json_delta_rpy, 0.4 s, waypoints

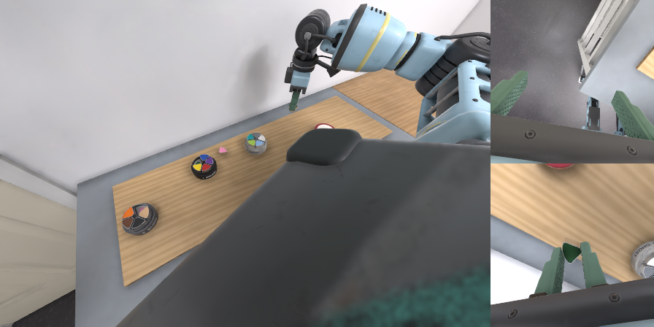R 411 -530 907, -1 0 -100, -47 88 0, 23. L 360 318 998, -1 0 -100, 0 -100 0, 110. Base. Head -46 54. Camera 181 -52 1252, 41 -42 -81, -72 -70 0

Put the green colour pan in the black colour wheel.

{"right": {"position": {"x": 26.9, "y": 116.3, "z": -0.8}, "rotation": {"roll": 0.5, "pitch": 0.2, "yaw": 27.4}, "grip": 0.18}, "left": {"position": {"x": 0.3, "y": 0.1, "z": 0.0}, "rotation": {"roll": 0.1, "pitch": -0.4, "yaw": 0.0}}, "base": {"forward": 0.4, "left": -0.1, "turn_left": 0.0}}
